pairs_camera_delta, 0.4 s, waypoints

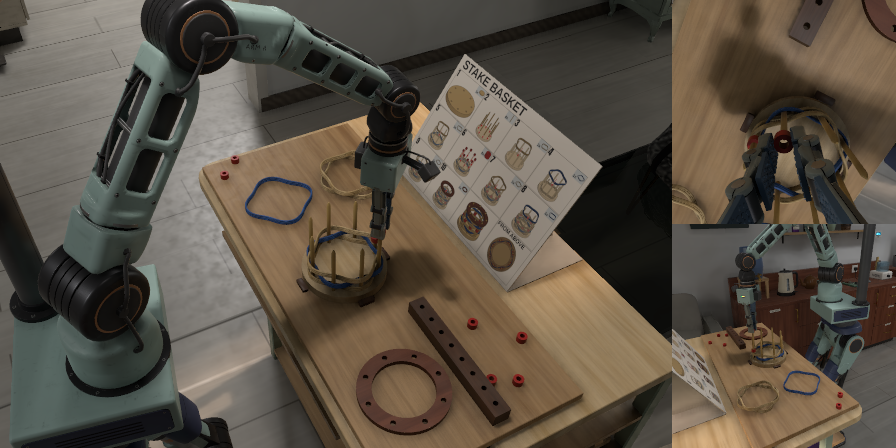R 81 0 1251, -1 71 71, -36 66 -66, 17. Base. Camera 1874, 0 -71 -70

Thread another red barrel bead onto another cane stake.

position x=-1 y=+22 z=+22 grip=-17
